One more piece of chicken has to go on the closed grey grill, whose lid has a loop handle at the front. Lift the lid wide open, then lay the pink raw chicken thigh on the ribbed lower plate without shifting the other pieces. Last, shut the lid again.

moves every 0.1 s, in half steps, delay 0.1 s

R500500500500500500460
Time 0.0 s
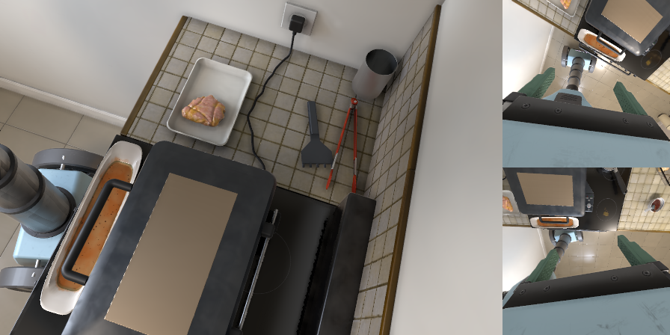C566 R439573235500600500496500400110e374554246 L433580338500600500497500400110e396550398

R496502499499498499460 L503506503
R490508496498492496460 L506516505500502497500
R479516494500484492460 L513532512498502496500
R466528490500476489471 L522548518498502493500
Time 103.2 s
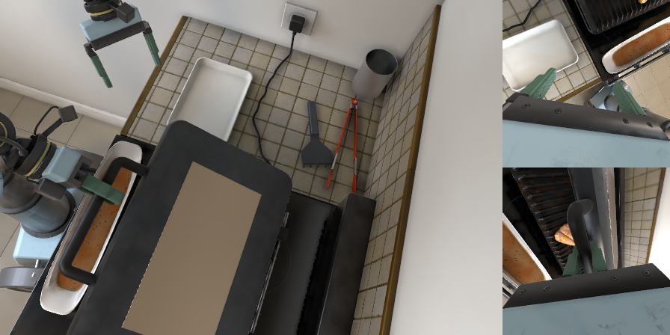C566 R457671301572566478563425480019e398662247 L452684378529585457417500444106e410605464

hold
hold
R494518503
hold
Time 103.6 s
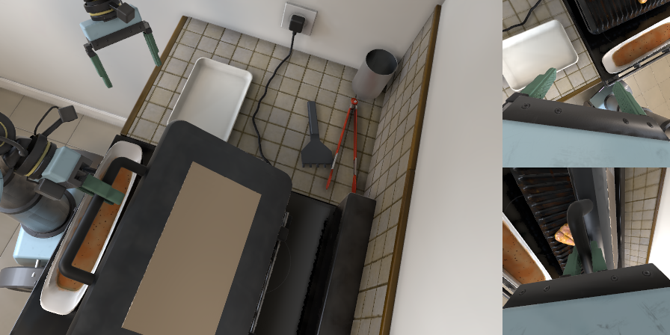C566 R457671301572566478563425480019e398662247 L452684378529585457417500444106e410605464

R494518503
hold
hold
hold
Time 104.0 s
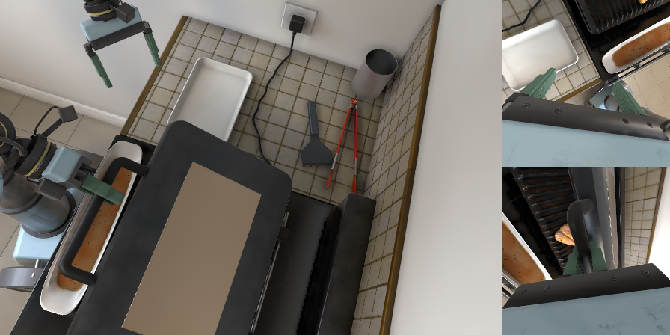C566 R457671301572566478563425480019e398662247 L452684378529585457417500444106e410605464

R494520503
R489534506503500508500
R483548506503500511500
R482552508503498511500
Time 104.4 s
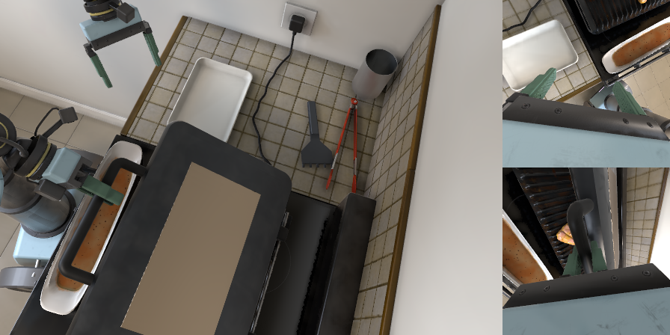C566 R456673301571567478564426480019e398663247 L452684378529585457417500444106e410605464

R483548506505498510500
R487538505505500510500
R492528503
hold
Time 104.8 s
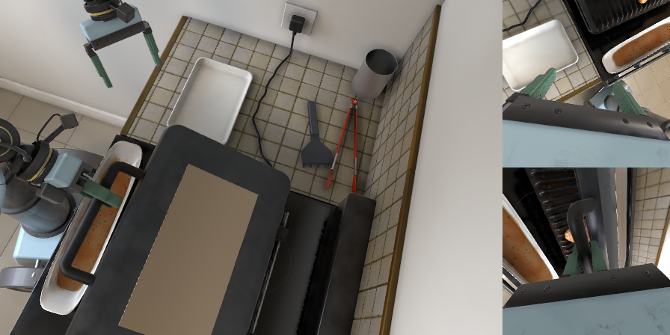C566 R454679302569569479566428479019e395665246 L452684378529585457417500444106e410605464

R494520503
hold
hold
hold
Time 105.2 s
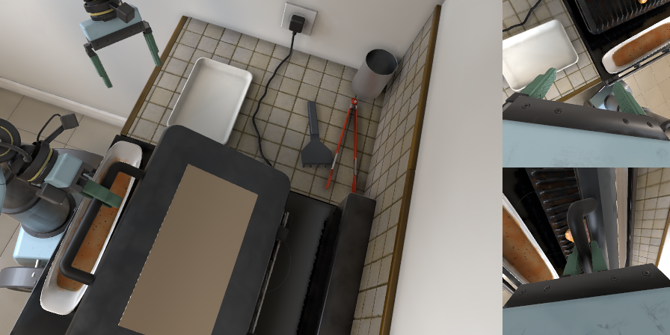C566 R454679302569569479566428479019e395665246 L452684378529585457417500444106e410605464

R494522503
R490534505503500508500
R486550506503500511500
R483556506
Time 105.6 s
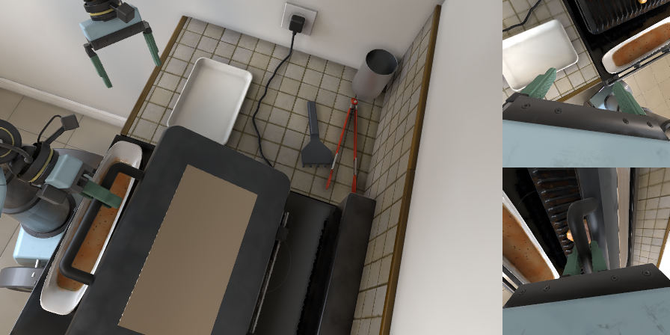C566 R454681302568570479567429479019e394666246 L452684378529585457417500444106e410605464

R486552506505500510500
R487542505
R490530505503500508500
hold
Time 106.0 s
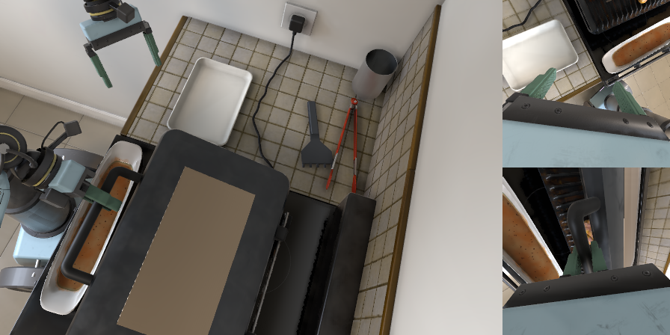C566 R452687303567572480568430478019e392668246 L452684378529585457417500444106e410605464

hold
hold
R493522504
R493524504
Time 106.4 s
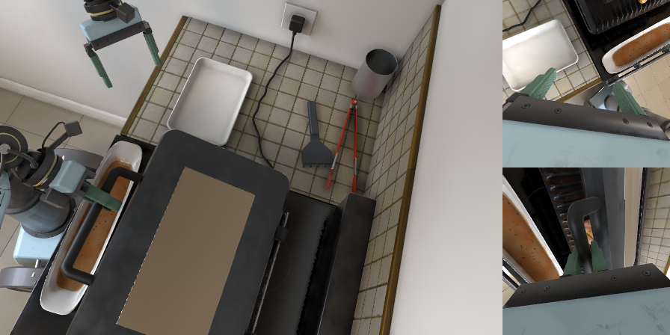C566 R452687303566572479569431478019e392668246 L452684378529585457417500444106e410605464

hold
hold
hold
R494522503
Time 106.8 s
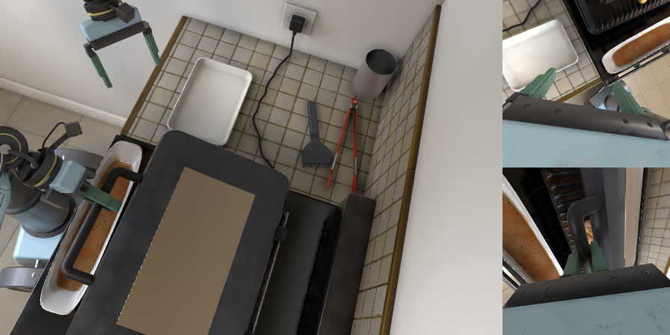C566 R452687303566572479569431478019e392668246 L452684378529585457417500444106e410605464

R494524503
hold
hold
hold
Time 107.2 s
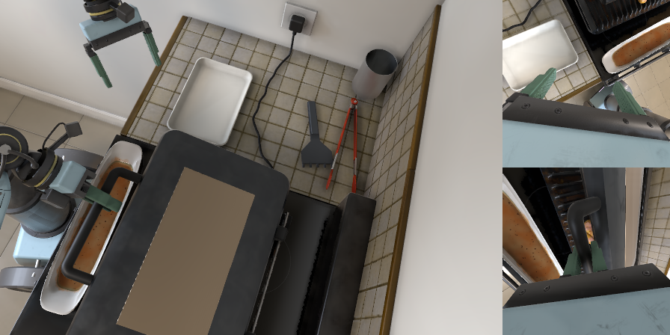C566 R452688303566572479569431478019e391668246 L452684378529585457417500444106e410605464

hold
R494524503e497500497
R492534503503500508500
R490546505
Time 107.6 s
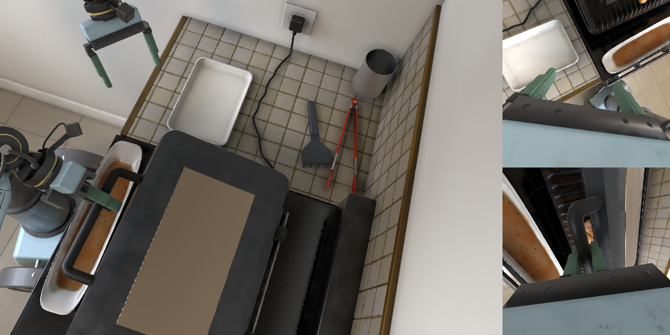C566 R452688303566572479569431478019e392668246 L452684378529585457417500444106e410605464

R490550505505500510500
R490548505505500510500
R490540505503500508500
R493530504
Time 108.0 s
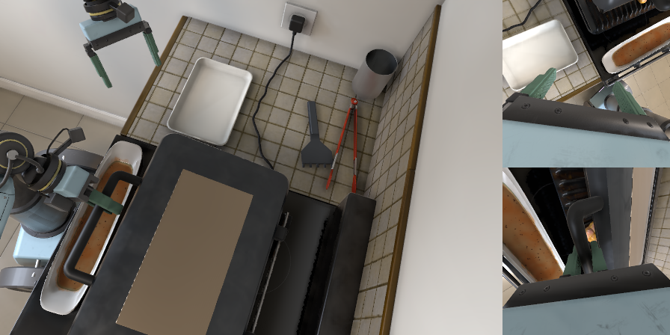C566 R451694303564574480571433478019e390669246 L452684378529585457417500444106e410605464

hold
R494522503
hold
hold
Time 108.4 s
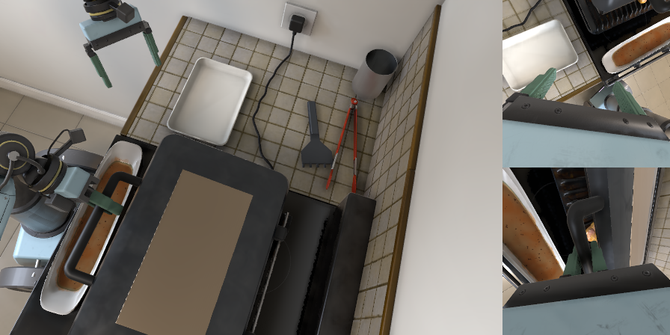C566 R451694303564574480571433478019e389669246 L452684378529585457417500444106e410605464

R494524503
hold
R494524503
hold
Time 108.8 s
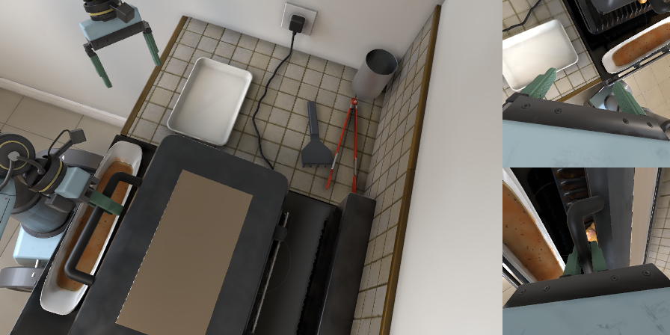C566 R451695303564574480571433478019e389669246 L452684378529585457417500444106e410605464

hold
hold
hold
R494524503503500508500
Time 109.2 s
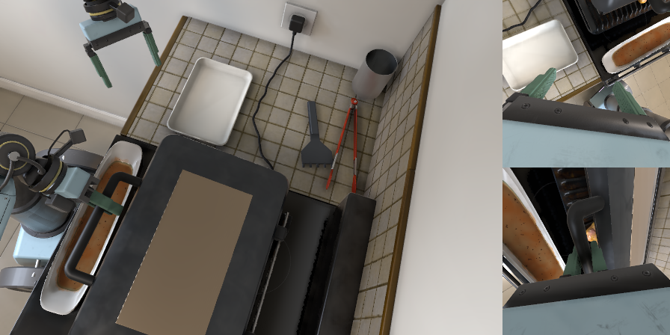C566 R451695303564574480571433478019e389670246 L452684378529585457417500444106e410605464

hold
hold
R496524502
R496526502
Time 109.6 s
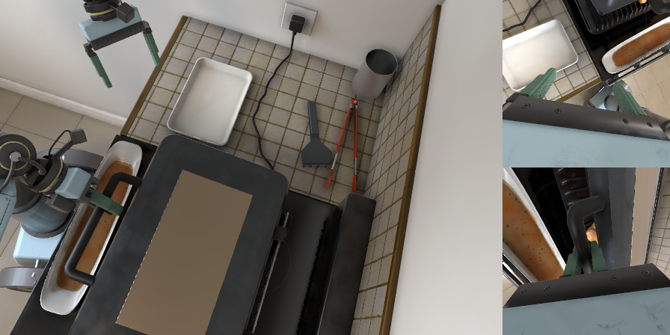C566 R450695303563575480572434478019e389669246 L452684378529585457417500444106e410605464

hold
hold
hold
R500504500502500504500
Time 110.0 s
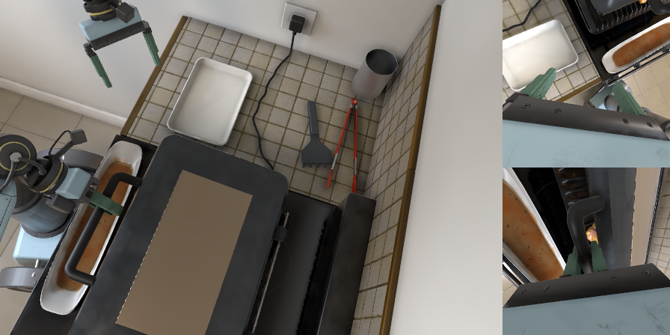C566 R450695303563575480572434478019e389670246 L452684378529585457417500444106e410605464

R503486500500500500500
R507472498498500496500
R508470497498500493500
R508472497498500493500
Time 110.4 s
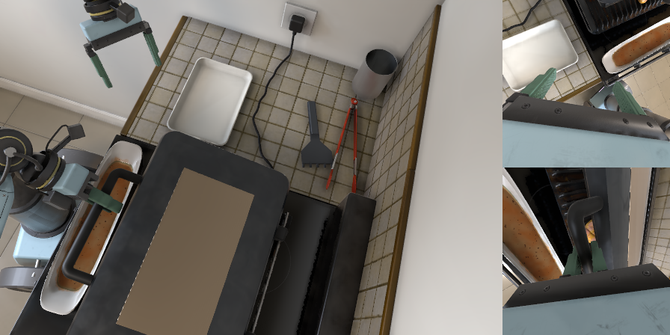C566 R452689303564574480571433478019e391668246 L452684378529585457417500444106e410605464

R507478498
R507482498
R504486498498500493500
R504488498
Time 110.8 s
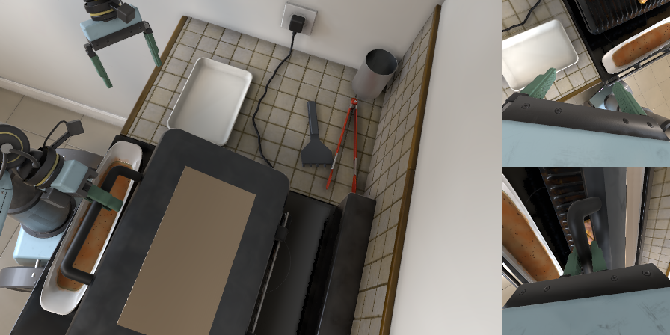C566 R453686303564574480571433478019e393667246 L452684378529585457417500444106e410605464

hold
hold
hold
hold
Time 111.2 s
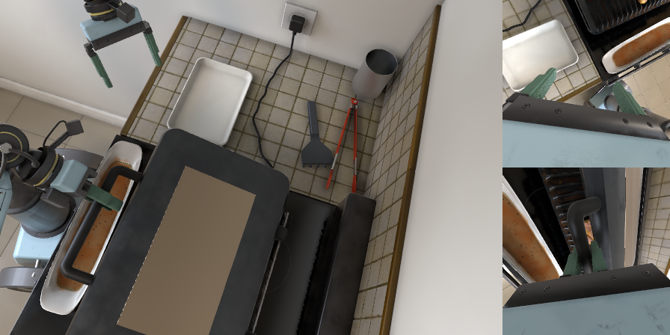C566 R453685303565574480570432478019e393667246 L453684378529585457417500444106e409605464

hold
hold
hold
R503496500
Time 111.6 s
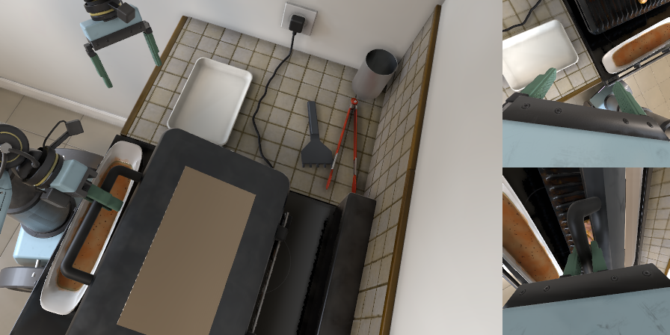C566 R453685303565574480570432478019e393667246 L453684378529585457417500444106e409605464

R500502500500500497500
R499512501
R496520502501500501500
R496524502503500506500
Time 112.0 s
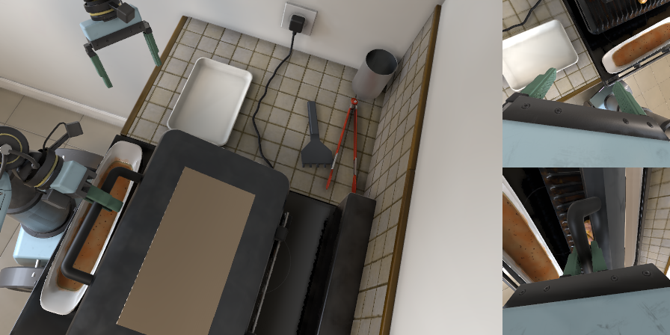C566 R452688303566572480569431479019e392667246 L452684378529585457417500444106e410605464

R497522500
R499514501503502506500
hold
hold
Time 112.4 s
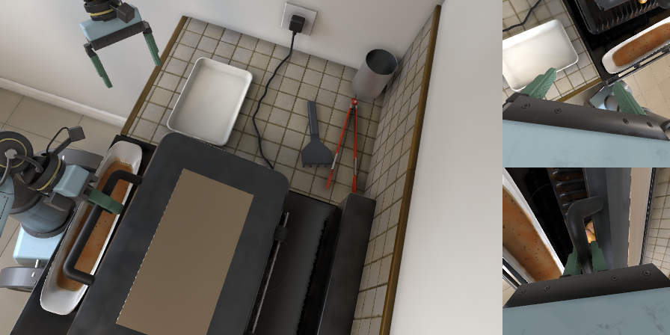C566 R451692303565574480570432478019e390669246 L452684378529585457417500444106e410605464

hold
R501498501
R500500500
hold
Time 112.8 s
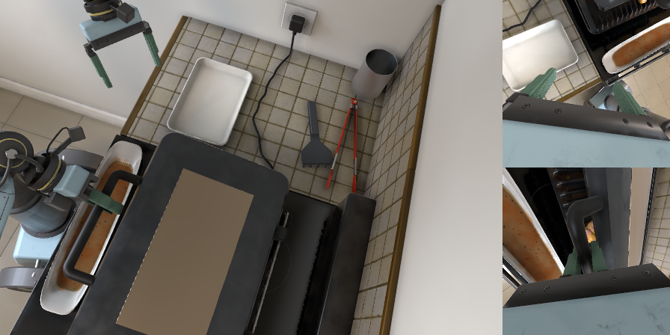C566 R451692303565574480570432478019e390669246 L452684378529585457417500444106e410605464

hold
hold
R500500500
hold
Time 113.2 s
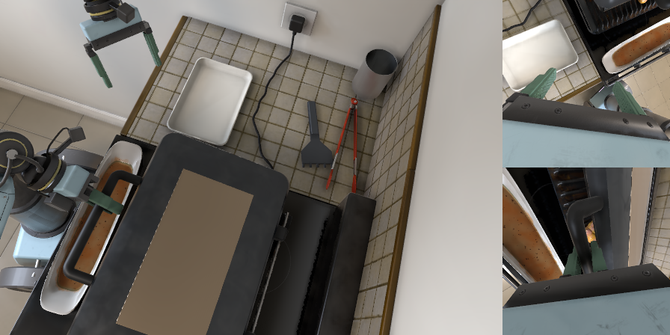C566 R451692303565574480570432478019e390669246 L452684378529585457417500444106e410605464

R500500500502500504500
hold
hold
R500498500
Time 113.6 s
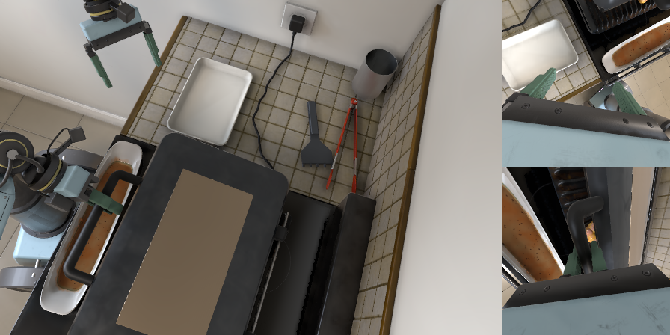C566 R451693303564574480571433478019e390669246 L452684378529585457417500444106e410605464

R499500501
hold
hold
hold
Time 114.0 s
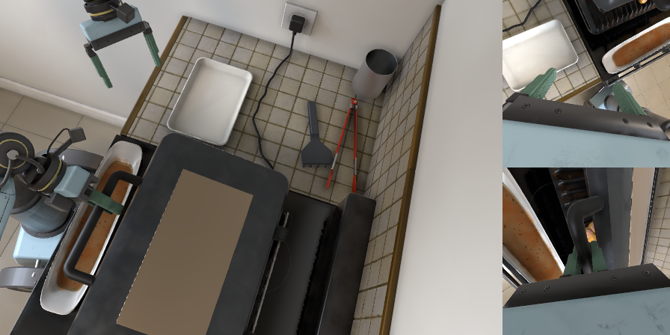C566 R451693303564574480571433478019e390669246 L452684378529585457417500444106e410605464

R499500501
hold
R499500501
hold
